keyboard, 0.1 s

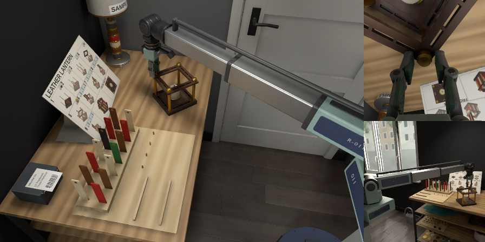R -118 758 999, 0 100 0, -42 0 -91, 32. Base. Camera 917, 1 74 68, 100 -1 0

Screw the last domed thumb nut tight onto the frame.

> z2
